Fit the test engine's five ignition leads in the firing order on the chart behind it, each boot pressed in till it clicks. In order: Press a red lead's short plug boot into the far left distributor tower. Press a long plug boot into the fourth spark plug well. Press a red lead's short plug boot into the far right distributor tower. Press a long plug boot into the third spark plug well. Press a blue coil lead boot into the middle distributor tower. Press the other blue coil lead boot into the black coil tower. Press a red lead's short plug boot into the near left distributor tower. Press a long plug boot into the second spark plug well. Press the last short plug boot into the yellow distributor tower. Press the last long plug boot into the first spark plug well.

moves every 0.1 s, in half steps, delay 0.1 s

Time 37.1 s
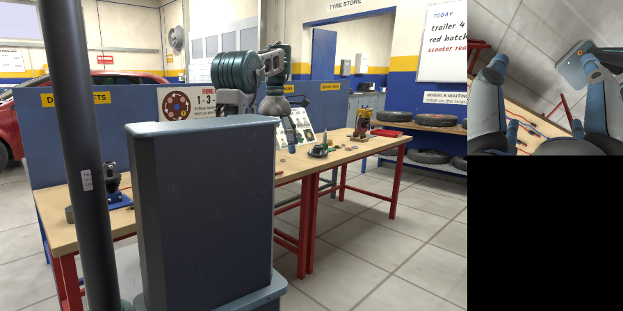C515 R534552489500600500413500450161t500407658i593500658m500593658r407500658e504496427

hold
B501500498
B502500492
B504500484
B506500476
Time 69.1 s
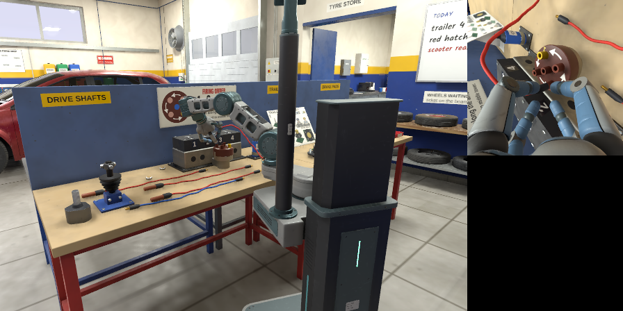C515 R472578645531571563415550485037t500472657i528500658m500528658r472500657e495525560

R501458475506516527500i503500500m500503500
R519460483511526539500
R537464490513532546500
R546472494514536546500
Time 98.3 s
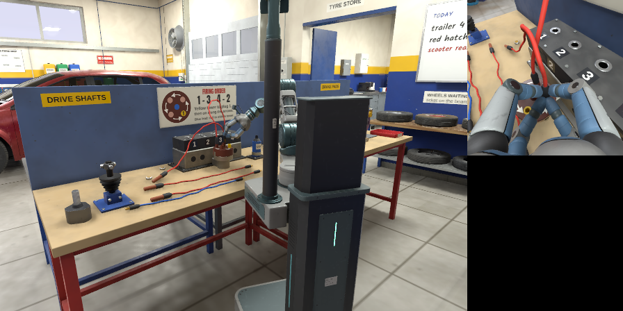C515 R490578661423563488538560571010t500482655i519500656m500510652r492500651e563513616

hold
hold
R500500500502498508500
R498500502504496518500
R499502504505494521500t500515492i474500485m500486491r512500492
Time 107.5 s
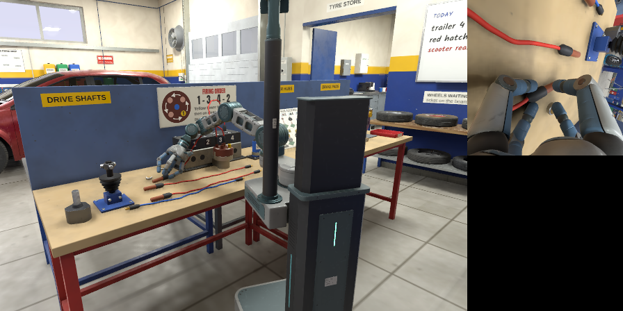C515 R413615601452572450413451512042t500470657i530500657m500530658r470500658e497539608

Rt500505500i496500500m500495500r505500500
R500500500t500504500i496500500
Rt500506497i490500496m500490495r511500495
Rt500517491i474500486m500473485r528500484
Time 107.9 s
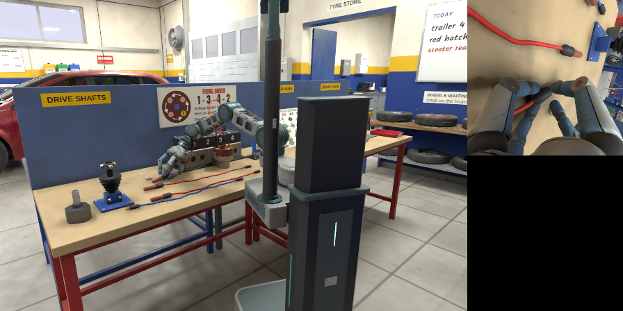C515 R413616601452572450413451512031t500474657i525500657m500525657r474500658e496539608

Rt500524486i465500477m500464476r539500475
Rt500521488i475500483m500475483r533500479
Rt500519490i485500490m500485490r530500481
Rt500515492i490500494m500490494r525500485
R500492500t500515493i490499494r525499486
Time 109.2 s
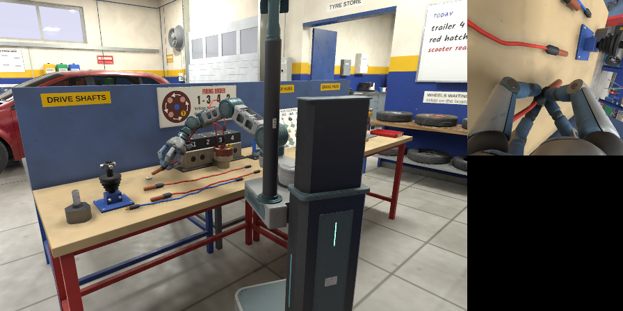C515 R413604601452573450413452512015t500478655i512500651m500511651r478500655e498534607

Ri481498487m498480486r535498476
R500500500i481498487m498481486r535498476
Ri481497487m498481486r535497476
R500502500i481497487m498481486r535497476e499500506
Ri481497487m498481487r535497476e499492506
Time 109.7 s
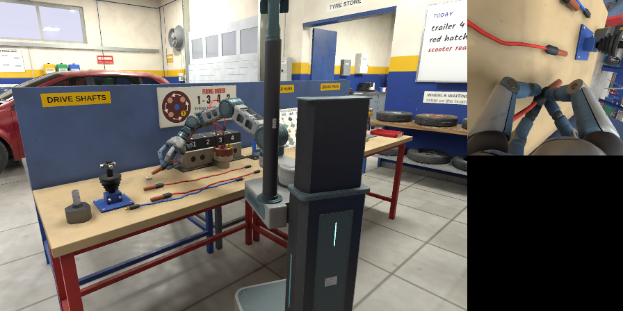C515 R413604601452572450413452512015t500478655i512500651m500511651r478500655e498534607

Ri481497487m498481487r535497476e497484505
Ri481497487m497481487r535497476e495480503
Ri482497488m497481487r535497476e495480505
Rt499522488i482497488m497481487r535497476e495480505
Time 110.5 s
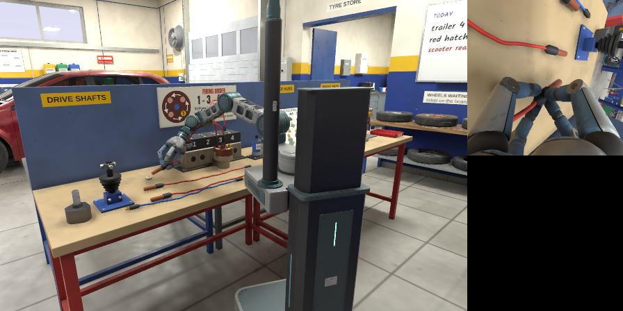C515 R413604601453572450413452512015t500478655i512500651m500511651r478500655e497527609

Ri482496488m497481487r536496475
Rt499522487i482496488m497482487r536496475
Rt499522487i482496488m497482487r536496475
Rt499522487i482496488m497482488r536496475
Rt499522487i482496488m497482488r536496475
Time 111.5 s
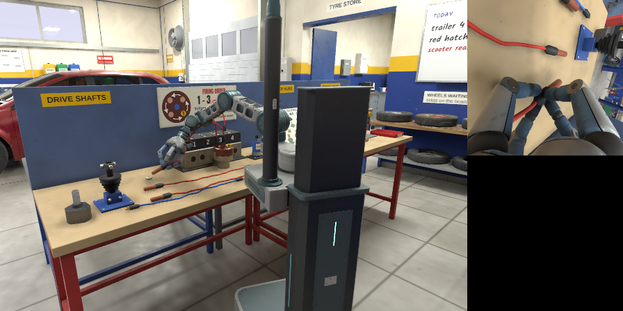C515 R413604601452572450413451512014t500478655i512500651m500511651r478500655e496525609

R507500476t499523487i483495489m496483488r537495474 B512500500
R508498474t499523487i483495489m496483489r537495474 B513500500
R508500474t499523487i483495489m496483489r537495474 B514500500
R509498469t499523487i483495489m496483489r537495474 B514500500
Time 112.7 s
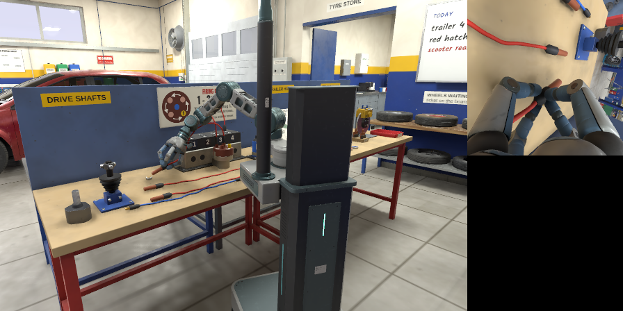C515 R413604602452572450413451512014t500478655i512500651m500511651r478500655e494515617

R500498498t499524486i484494489m495484489r538495472
Rt499524486i484494489m495484489r538495472
Rt499524486i484494489m495484489r538494472
Rt499524486i484494490m495484489r538494472
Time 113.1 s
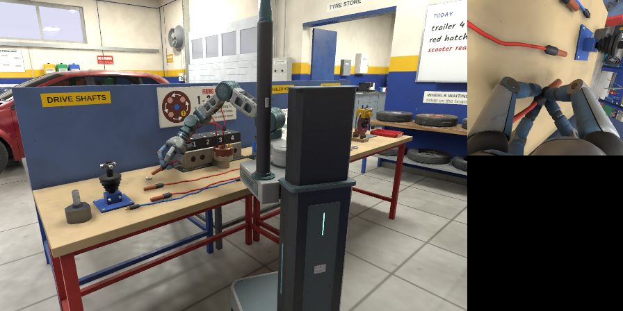C515 R413604601452572450413451512015t500478655i512500651m500511651r478500655e494514617

Rt499524486i484494490m495484489r538494472
Rt499524486i484493490m495484489r538494472
Rt499524486i485493490m495484490r538494472
Rt499524486i485493490m494484490r538494472
Rt499524486i485493490m494484490r538494472
Rt499524486i485493490m494484489r539494471
R502494502502502500500t499524486i485493490m494484490r539494471
R505470505514506497500t499524486i485493490m494484490r539494471
R509442514527510492500t499524486i485493490m494485490r539494471
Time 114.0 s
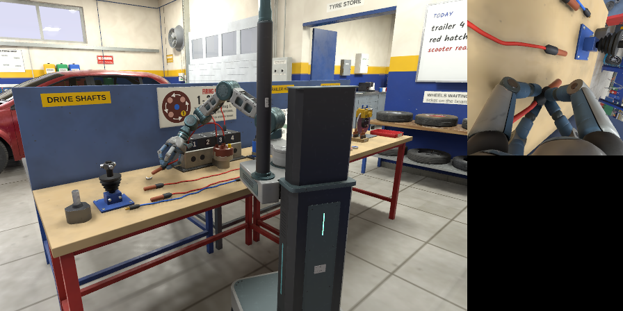C515 R413603602452573452413452512015t500478655i512500651m500512651r479500655e494514617

R517416529540516487500t499526484i483493488m494482487r541494468
R523404548548520485500t499529482i478493485m494478484r544494463
R523398567552520484500t499532478i474493480m495474479r547495457
R520402578555518481500t499533477i472494478m495472478r549495455
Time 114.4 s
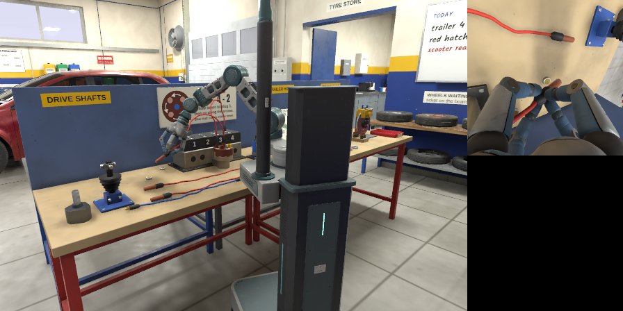C515 R417586610455587481411456509014t500478655i512500651m500511651r479500655e504497605

R511408584555518479500t499531479i473493478m495472478r548495456
R504412589555518479500t499529481i473493478m495473478r546494460
R497418597555516479500t499529481i473493478m494473478r546494460
R494426600554514477500t499531479i473493478m494473478r547494457
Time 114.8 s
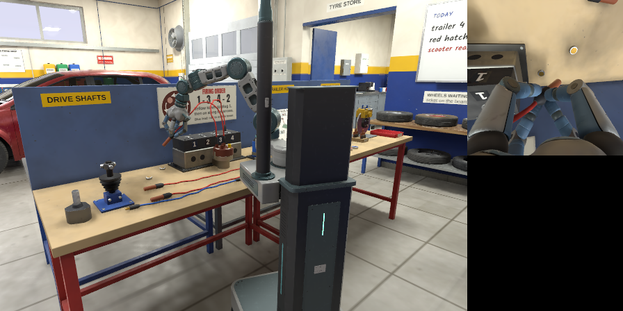C515 R419567630467592521406465505014t500478654i512500651m500511651r479500655e507489594

R491436605552510474500t499531478i473493478m494473478r548495456
R494444608549506473500t499531479i473493478m494473478r547494457
R505456614544500468500t499529481i473493479m494473479r546494459
R522470616539494465500t499529481i473493479m494473479r546494459
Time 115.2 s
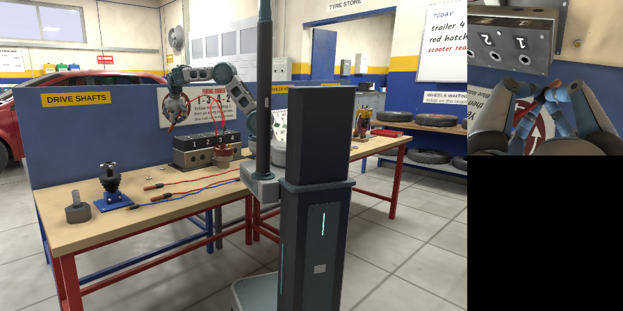C515 R418553653485583553402482500014t500478654i512500650m500511651r479500655e491494588

R547486610529488463500t499530481i473493479m494473479r547494458
R572498603518484463500t499530480i473493479m494474479r547494457
R596508589509482465500t499530480i473493479m494474479r547494458
R606516570499480467500t499530481i473492479m494474479r546494459
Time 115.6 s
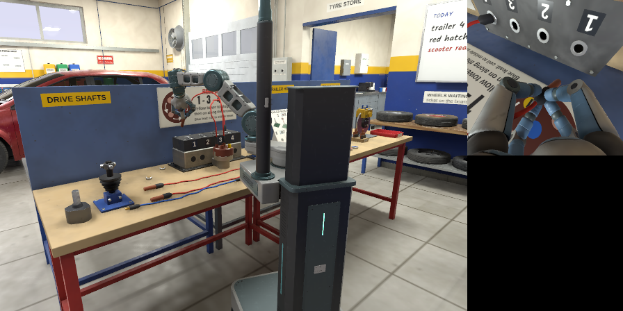C515 R430550676499575566401509489014t500478654i512500651m500511651r479500655e482501592

R613520555491480471500t499529481i474492479m494474480r546494459
R615522546488480474500t499530480i474492479m494474479r547494458
R608524535486482474500t499530480i474492479m494474479r547494457
R594522524486484476500t499530481i474492479m494474480r547494458
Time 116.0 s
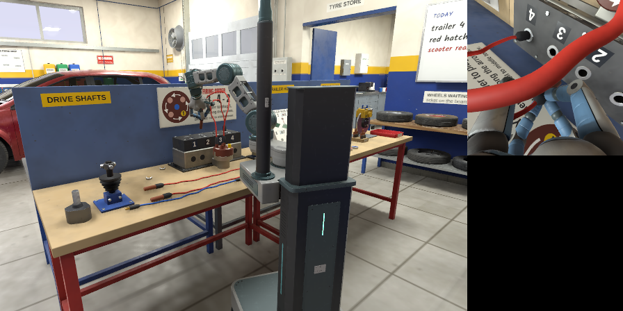C515 R454555687506578562408528473014t500478654i512500650m500511651r479500655e496495600

R565518514488486482500t499529481i474492479m493474480r546493459
R539512510489490486500t499527483i477492483m493477483r544493463
R517506504t499523487i484491489m492484490r539492470
Rt499522488i487490492m492488493r538492472
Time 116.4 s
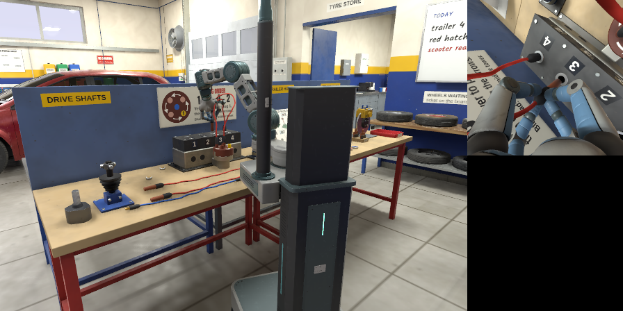C515 R467559690511582556415537462014t500478654i512500651m500511651r479500655e504492603

Rt499525485i487490492m492488492r541492468
Rt499526484i487490492m492488492r541492468
Rt499526484i487490492m492487492r541492468
R500500500t499526485i487490492m492487492r541492468
R500500500498500500500t499525485i487490492m492488492r541492468
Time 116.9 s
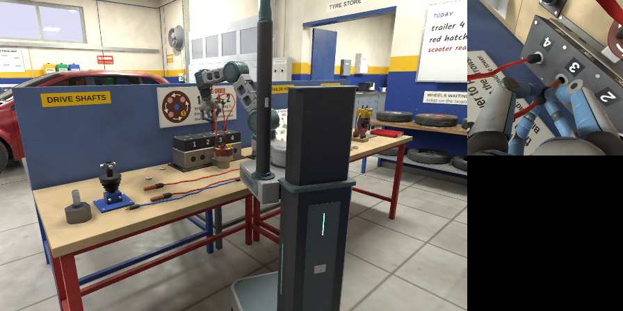C515 R467559690511582556415537462015t500478654i512500651m500512651r479500655e504492604

R500504500494500501500t498525485i488490492m492488492r541492468
R502506502492502502500t498526484i488490491m492488492r541492467
R502506502t498526484i488490492m491488492r541492467
R500506500t498525484i488490492m491488492r541492467
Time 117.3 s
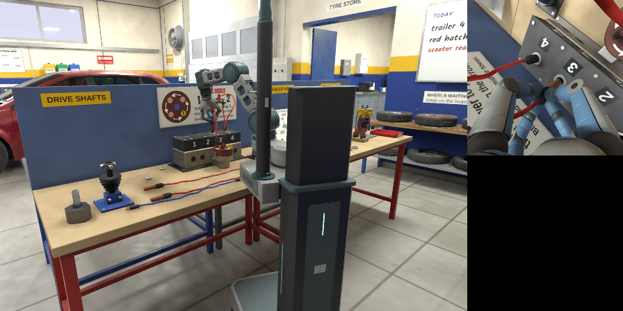C515 R467560690511585552414535462015t500478654i512500650m500512651r479500655e504493605

R500506498t498525485i488490492m491488492r541492467
R500510500t498525486i488489493m491488493r541492468
R500512500t498525486i488489493m491488493r541491468
R500512500t498525485i488489492m491488493r541491467
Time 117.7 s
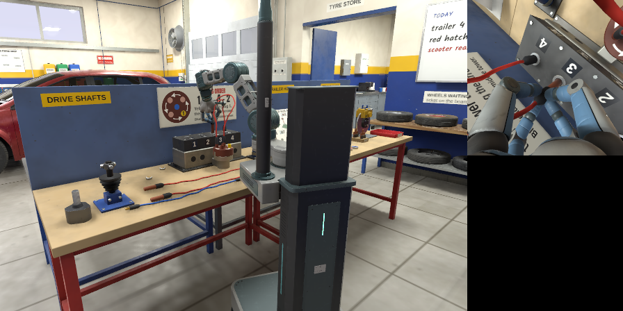C515 R467561690511585552414535462015t500478654i512500650m500512651r479500655e504493605

R500512500t498526484i488489493m491488493r541491467
R500512500t498526485i488489493m491488493r541491467
R500512500t498525485i488489493m491488493r541491467
R500512500t498525485i488489493m491488493r541491467
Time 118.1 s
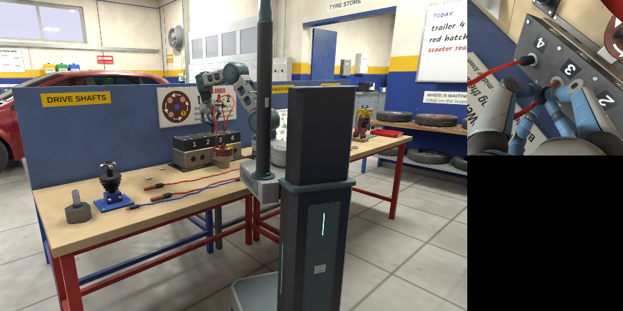C515 R467564690511585552414535462015t500478654i512500650m500512651r479500655e504494606

R500512500t498525485i488489493m491488493r541491467
R500512500t498526485i488489493m491488493r541491467
R500510500t498526485i489489493m491488493r541491467
R502512500t498527483i486489491m491486491r543492465
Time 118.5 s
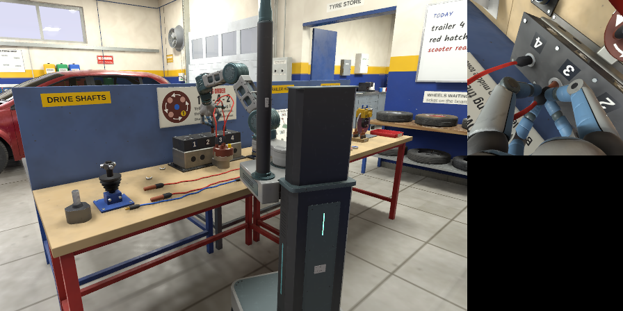C515 R467566690511585552414535462015t500478654i512500650m500512651r479500655e503494606

R500516502t498529481i482489488m491481488r546492460
R500520500t498532478i477490483m491477483r548493455
R500520500t498531479i475490481m492475481r548493456
R502516500t498529482i476490482m492476482r546492460
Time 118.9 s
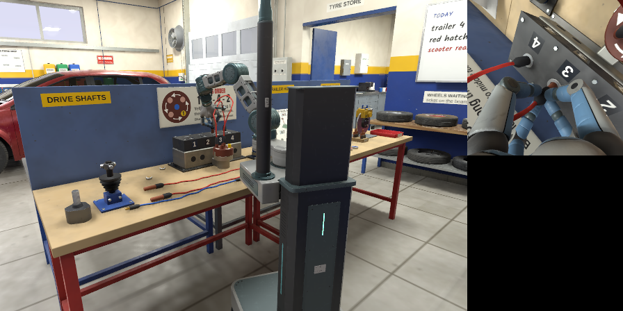C515 R467568690511584552414535462014t500479654i512500650m500511650r479500655e503494606

R500520502t498528482i476490482m491476482r546492460
R500524502t498529482i476490482m491476483r546492460
R500528502t500529481i468500473m500467472r545500463
R500532502
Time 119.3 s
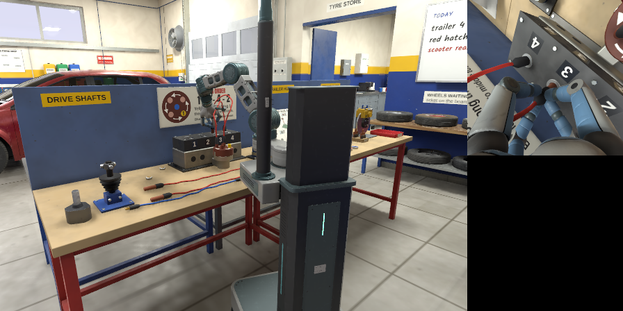C515 R467569690511584553414535462014t500479654i512500650m500511650r479500655e503494606

R500536502
R500530502
R500524502
R500526502
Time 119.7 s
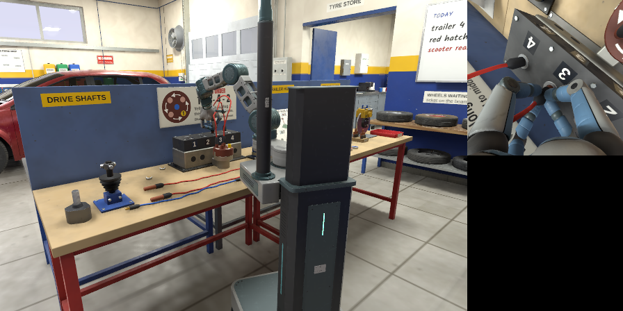C515 R467572690511584553414535462013t500478654i511500650m500511650r479500655e503495607

R500526502
R500526502
R500526502
R500528500
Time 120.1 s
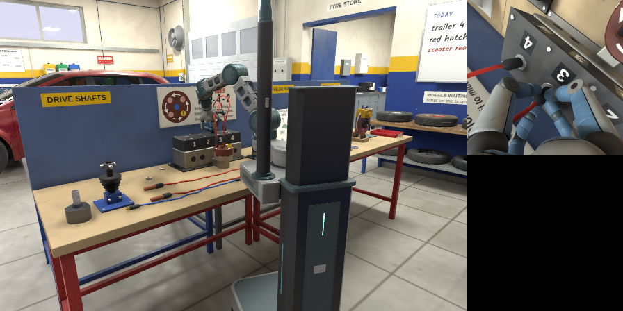C515 R467574690511584553414535462013t500478654i511500650m500511650r479500655e503495607

R500530500
R500534500
R500538502
R498504502498500500500
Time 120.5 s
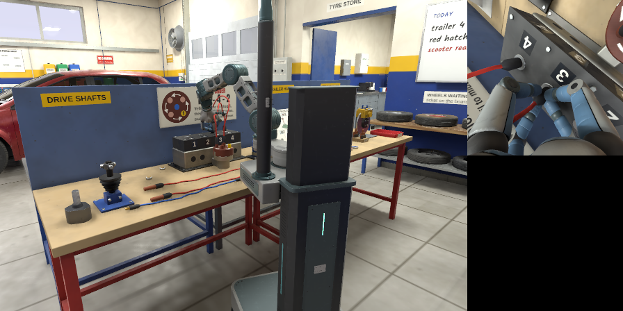C515 R467575690510584553414535462013t500478654i511500650m500511650r479500655e503495607

hold
R498504502500500500500
hold
hold
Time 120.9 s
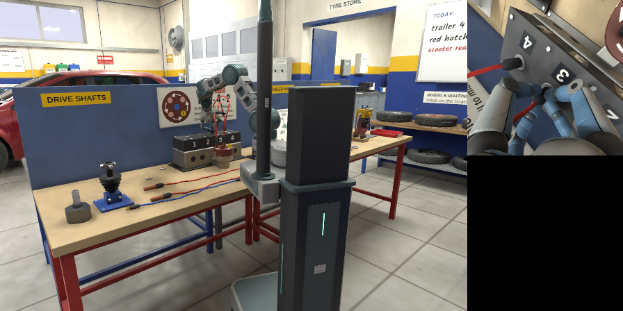C515 R467574690511585552414534462013t500478654i511500650m500511650r479500655e503495607

hold
R500502500500500500500t500522487i476500482m500476481r535500476
R500500500t500507497i492500496m500492496r511500495
R500498500498500500500t500499500i501500500m500501500r499500500
R500496500t500498500i503500500m500503500r497500500
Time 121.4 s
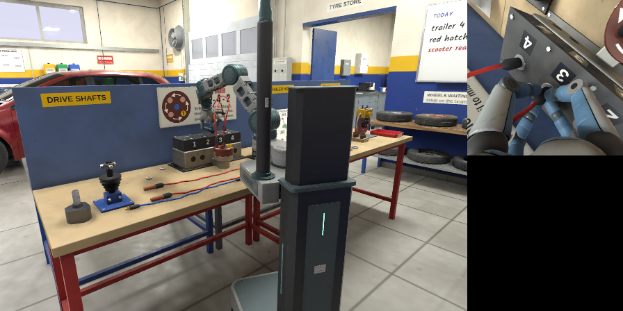C515 R467574690511585552414534462015t500477655i512500650m500511651r478500656e503495607

R500496502498500502500
R500496502497500503500
hold
R500500500
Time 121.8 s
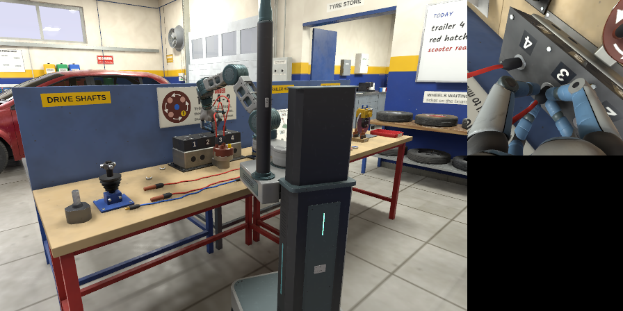C515 R467574690510587549414532461020t500475655i514500650m500514651r475500656e503495608

hold
hold
R500498498
R499494496500500500500
R498490492
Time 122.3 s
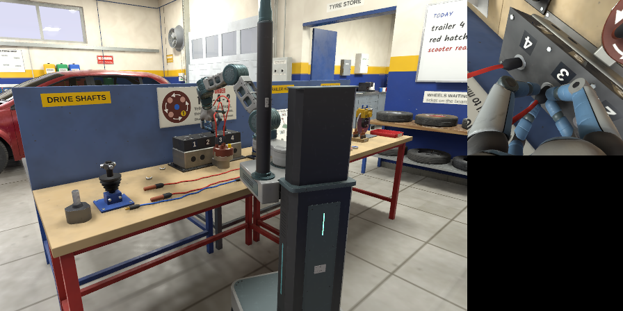C515 R467573690510587549414532461020t500475655i514500650m500514651r475500655e503495608

R497488488
R496484482t500499501i507500503m500508503r498500501
R493480479500502500500t500494503i513500507m500514507r496500502
R480482474491508504500t500498502i507500505m500508505r502500500
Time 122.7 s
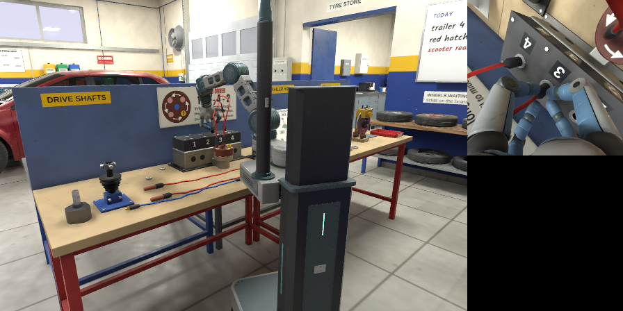C515 R466570687510587549414532460024t500475655i517500652m500517652r474500656e504494606

R462488468481518508500t500497501i509500504m500508504r498500501
R439494456476528514500t500500501i505500502m500505502
R421498440475538516500
R423498421478546519500
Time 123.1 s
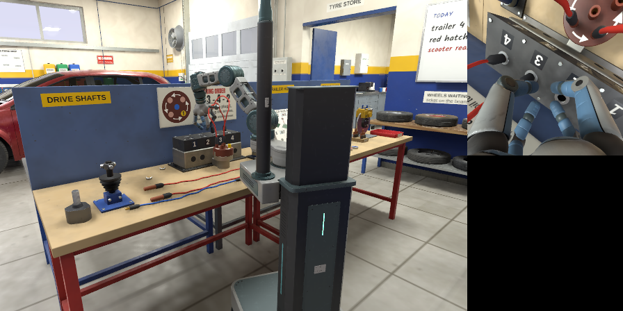C515 R456568678510593535407521471037t500471657i527500657m500527657r473500657e498497606

R437496410484550520500
R466492405492554518500
R487490407500556516500
R508492408507556515500
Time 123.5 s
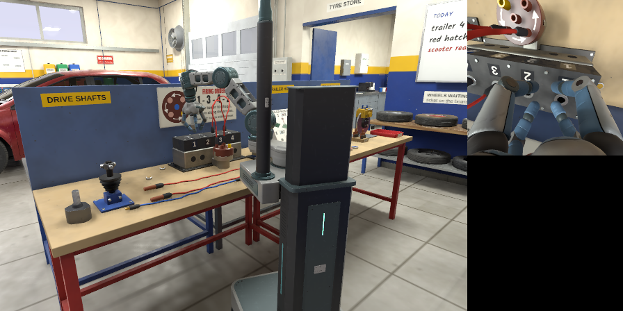C515 R445567659507597522400506507038t500472658i528500657m500528658r472500657e491499601

R521496413513556511500
R535500418516556509500
R542504423518554506500
R552508431522554505500
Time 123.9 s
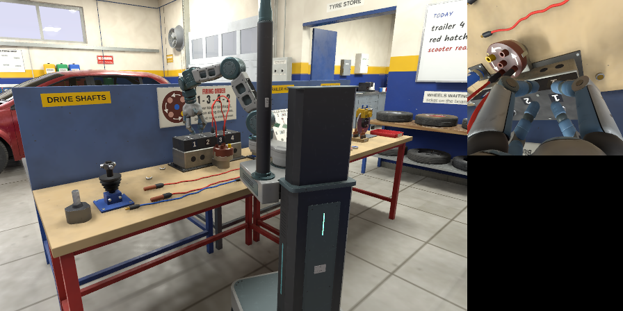C515 R450566641510595529411495546038t500472658i528500657m500528658r472500657e500489589

R555512436523554503500
R559518442525554501500
R562522447526554498500e499496469
R568528454528552498500
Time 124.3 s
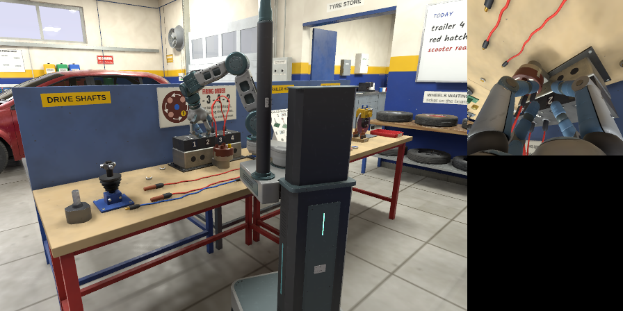C515 R462569628521589540435482574038t500472658i528500657m500528658r472500657e506484580

R569534462528552496500
R570540466528552496500
R571544472528552496500
R573552479530552495500
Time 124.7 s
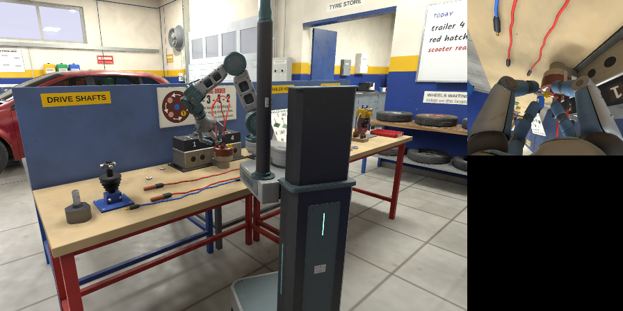C515 R478576620540579547466465587038t500472658i528500657m500528658r472500657e503485574

R573558486527548494500
R568560493521540495500
R563558498516528496500
R549548501508514500500
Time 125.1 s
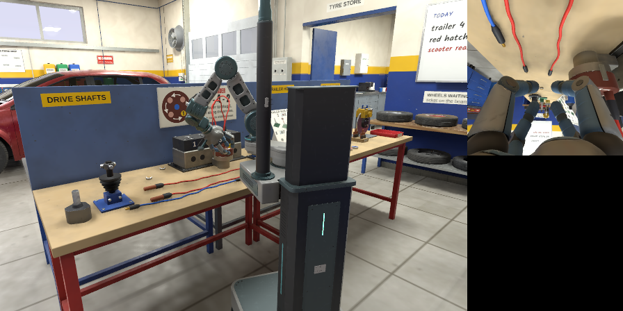C515 R493588617557568545492450586038t500472658i528500657m500528658r472500657e494489573

R531536503
R515518503
R504506501498500500500
R500500500
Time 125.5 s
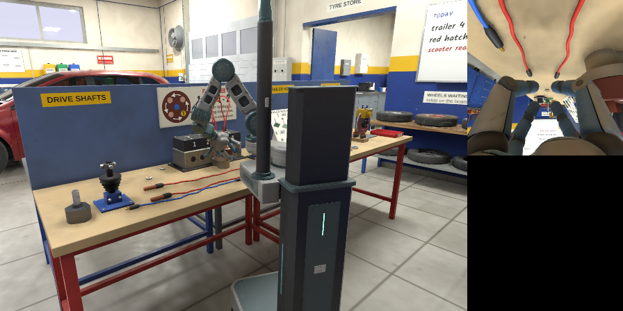C515 R499595618559567545495448585038t500472658i528500657m500528658r472500657e490491575

hold
hold
hold
B496500500
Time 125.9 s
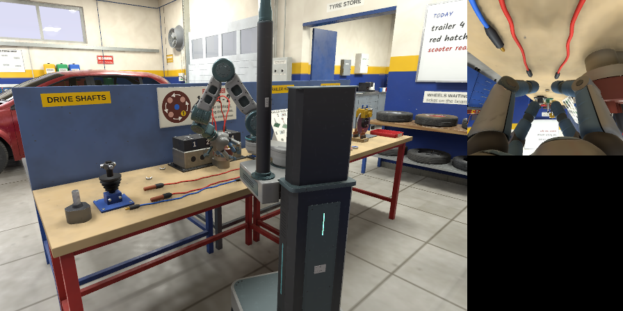C515 R499595618559568544495448585038t500472658i528500657m500528658r472500657e491491575

B484500500
B468500500
B457500500
B454500501
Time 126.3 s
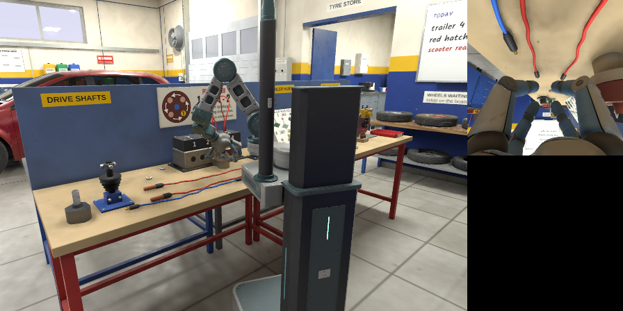C515 R502595609559568544496448585038t500472658i528500657m500528658r472500657e493491568

B459500501
B472500500
B488500500
hold
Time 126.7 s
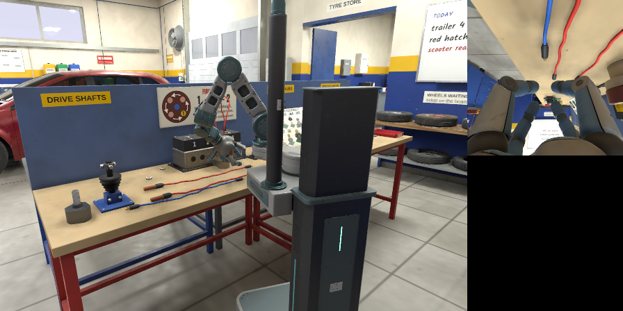C515 R506594593559568545495448585038t500472658i528500657m500528658r472500657e497491551

hold
hold
hold
hold
